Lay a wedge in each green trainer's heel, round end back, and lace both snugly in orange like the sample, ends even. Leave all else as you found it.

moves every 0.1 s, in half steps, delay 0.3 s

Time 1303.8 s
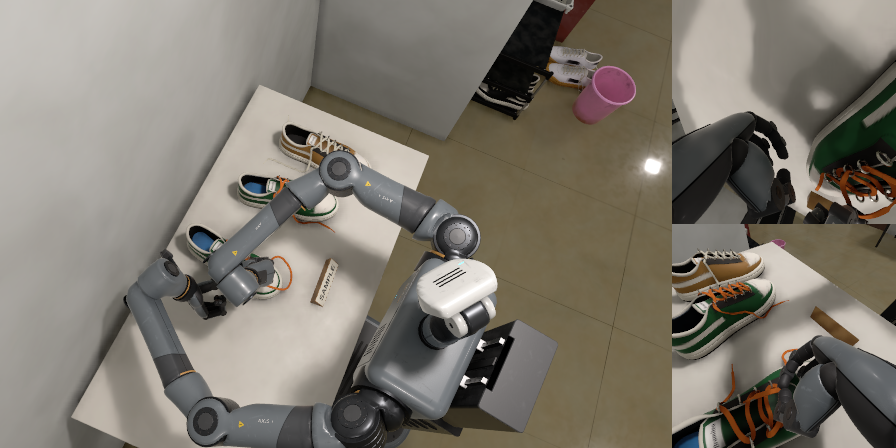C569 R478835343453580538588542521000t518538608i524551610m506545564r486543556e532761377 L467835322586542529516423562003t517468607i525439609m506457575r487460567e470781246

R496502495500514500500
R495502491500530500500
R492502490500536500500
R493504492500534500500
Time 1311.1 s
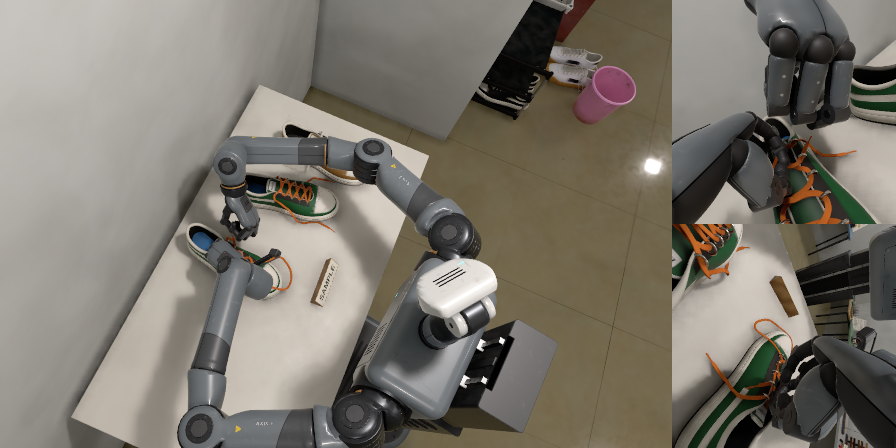C569 R467830362456582464583522448004t517532607i525560609m506544575r487540566e551779393 L463838349494598521580517443000t517459607i524450608m506455563r486457556e467771241

R493526492
R491520493
R492516495
R496508495
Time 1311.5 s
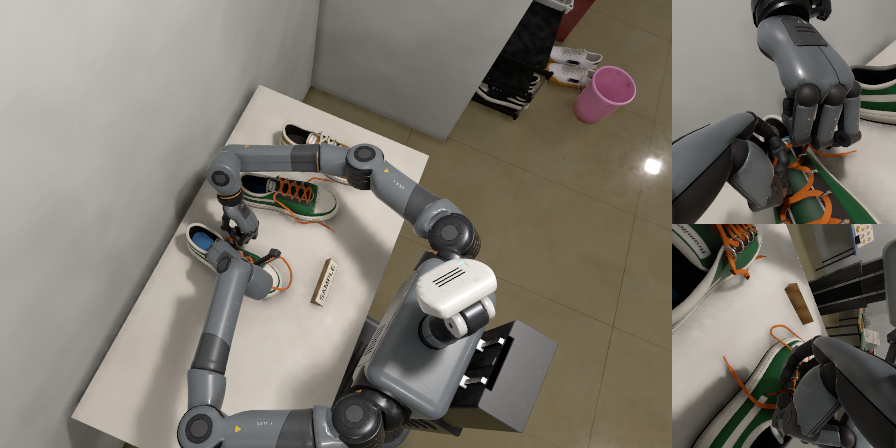C569 R467837362460585467586522454004t517532607i525560609m506544575r487540566e547780390 L463838349494598521580517443000t517459607i524450608m506455563r486457556e467771241

hold
hold
R500500500
R499502498
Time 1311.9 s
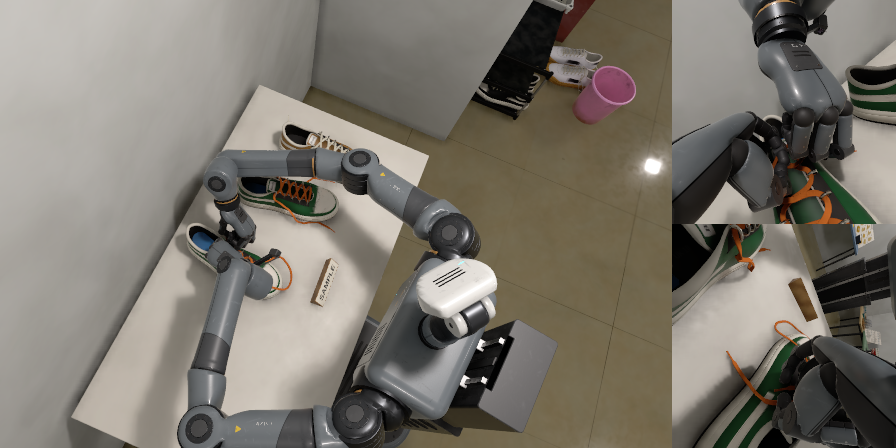C569 R466840361460585467586522454004t517532607i525560609m506544575r487540566e546781388 L463838349494598521580517443000t517459607i524450608m506455563r486457556e467771241

hold
hold
R500500500
hold
hold
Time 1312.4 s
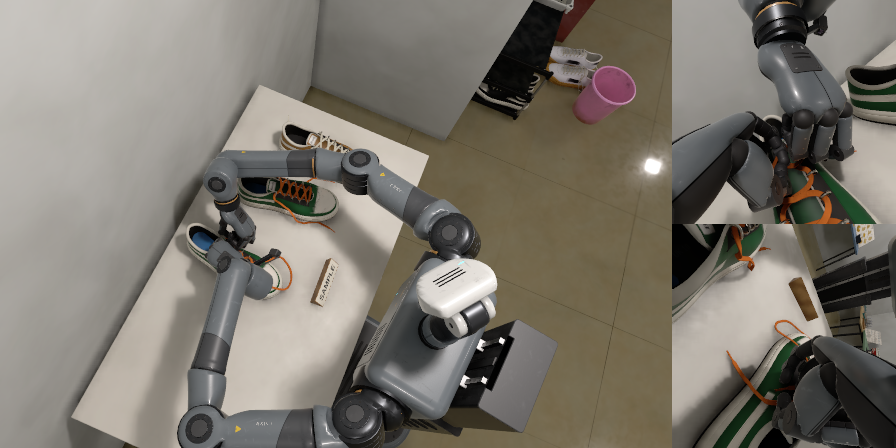C569 R465840360460585467586522453004t517532607i525560609m506544575r487540566e546781388 L463838349494598521580517443000t517459607i524450608m506455563r486457556e467771241

hold
R499502498
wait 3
R498502501t500505500i500495500
R497504499
Ri500495500
Rt500503500i500495500
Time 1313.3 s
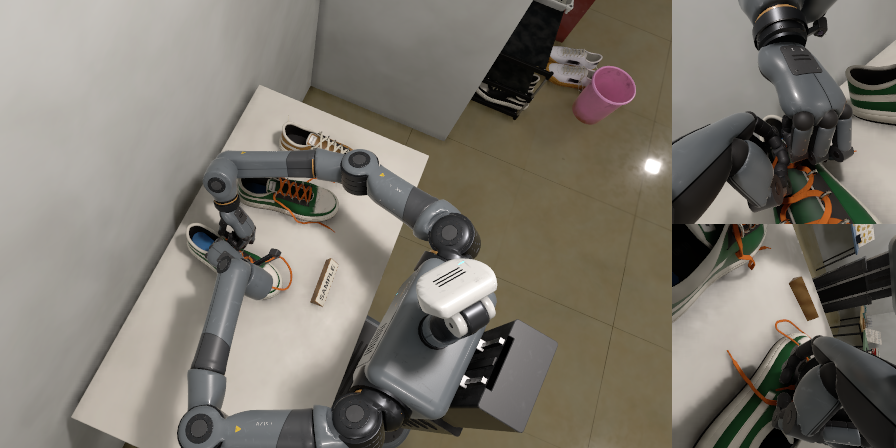C569 R465841360460585467586522453004t517532607i525560609m506544575r487540566e546781388 L463838349494598521580517443000t517459607i524450608m506455563r486457556e467771241

Rt500503500i500495500
Ri500495500
Rt500504500i500495499
Rt500504500i500495499
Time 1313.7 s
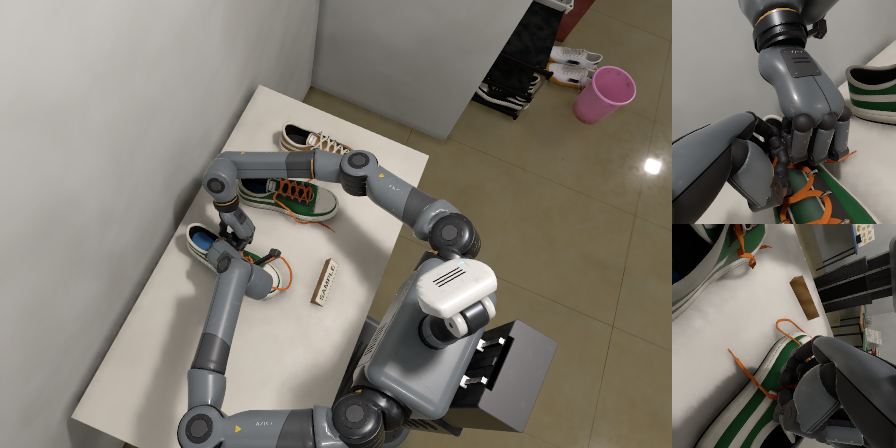C569 R465841360460585467586522453000t517537607i525554609m506544575r487540566e546781387 L463838349494598521580517443000t517459607i524450608m506455563r486457556e467771241

Rt500504500
R500498500t500501499i500498499
R503492501t501504498i500496497m500500498r500500499
R506486504t501506497i500494496m500500497r500500497
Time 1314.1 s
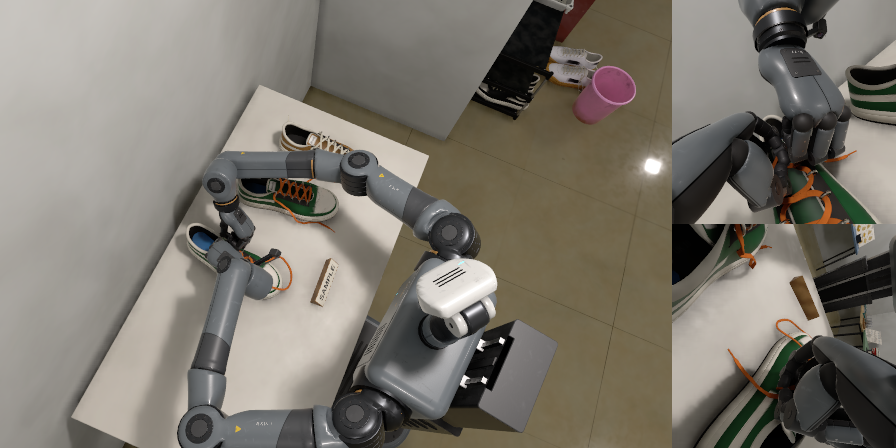C569 R465841360460585467586522453000t517539608i524550609m506544575r487540566e546781387 L463838349494598521580517443000t517459607i524450608m506455563r486457556e467771241

R508482505
R509482507m500500497r500500497
Rm500500497r500500497
Rm500500497
